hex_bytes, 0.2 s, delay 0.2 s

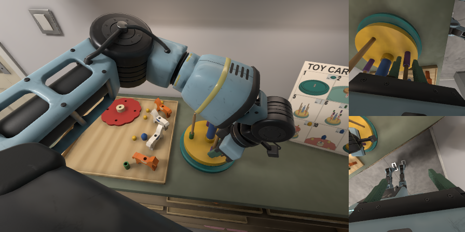R 304 125 6, 0 100 0, 92 0 -39, 110. L 129 399 236, -31 93 22, -60 -1 -80, 30. Base. Head 23 46. Camera 489, 0 72 70, 100 0 0

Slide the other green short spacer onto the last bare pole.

80080080080080080000074A808649800800800BA6800800800800800
